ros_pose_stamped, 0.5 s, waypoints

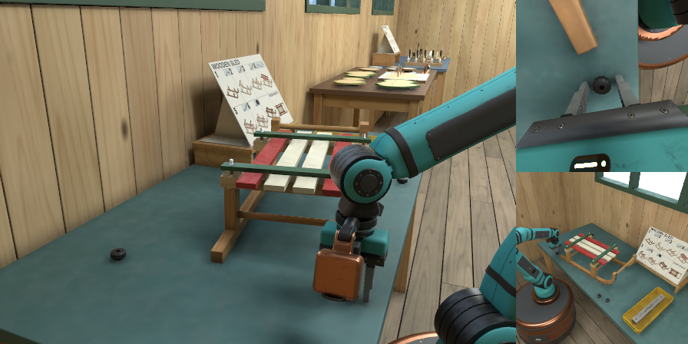R 311 101 16, 0 0 -100, -99 11 0, 48. Camera 275 813 482, 27 -91 -33, -96 -28 0
pose: {position: {x: 0.3107, y: 0.1009, z: 0.0162}, orientation: {x: -0.665, y: 0.747, z: 0.000, w: 0.000}}
gripper: {position: 0.0480}

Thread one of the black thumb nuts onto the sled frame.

pose: {position: {x: 0.3111, y: 0.1007, z: 0.0168}, orientation: {x: -0.665, y: 0.747, z: 0.000, w: 0.001}}
gripper: {position: 0.0000}
